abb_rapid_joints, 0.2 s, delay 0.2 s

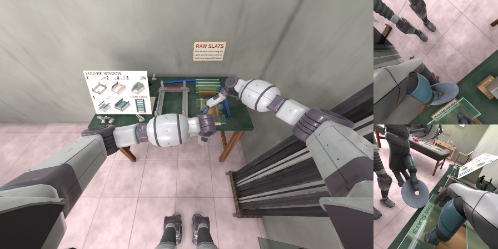R joints 68 36 -73 67 108 -75 -73, 673 -172 49, -20 0 -98, -12 99 2, 88, tips 24 2 153, 34 111 155, 10 111 153. L joints 59 21 -83 108 37 -81 -107, 542 -117 45, 77 -25 -58, 60 -3 80, 0, tips 21 -45 154, 34 -65 156, 9 -64 153. Torso joints 556. Base. Head 0 54. Camera 112 2 726, 58 0 -81, 0 -100 0
T_ROB_R: MoveAbsJ [68.0,36.2,-72.9,67.1,108.4,-75.5,-73.4], vmax, fine, tool0;
T_ROB_R: g_MoveTo 88.5;
T_ROB_R: Set_thumb [23.9,2.2,152.9];
T_ROB_R: Set_index [33.5,111.2,154.7];
T_ROB_R: Set_middle [10.2,110.9,152.5];
T_ROB_L: MoveAbsJ [58.6,21.0,-83.3,108.1,37.1,-80.7,-107.2], vmax, fine, tool0;
T_ROB_L: g_MoveTo 0.0;
T_ROB_L: Set_thumb [20.9,-45.0,153.8];
T_ROB_L: Set_index [34.2,-64.9,155.5];
T_ROB_L: Set_middle [8.8,-64.2,153.4];
Set_torso [555.8];
Set_base [0.0,0.0,0.0];
Set_head [0.1,54.5];

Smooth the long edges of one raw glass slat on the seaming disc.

T_ROB_R: MoveAbsJ [67.0,35.3,-72.7,64.3,109.2,-75.7,-75.8], vmax, fine, tool0;
T_ROB_R: g_MoveTo 85.2;
T_ROB_R: Set_thumb [21.2,5.5,153.8];
T_ROB_R: Set_index [33.4,110.7,154.6];
T_ROB_R: Set_middle [8.7,111.2,154.5];
T_ROB_L: MoveAbsJ [59.3,20.9,-82.4,112.6,42.5,-86.3,-105.5], vmax, fine, tool0;
T_ROB_L: Set_thumb [22.5,-66.6,146.1];
T_ROB_L: Set_index [31.6,-53.9,151.3];
T_ROB_L: Set_middle [7.5,-55.2,148.8];
Set_torso [553.6];
Set_base [0.0,0.1,0.0];
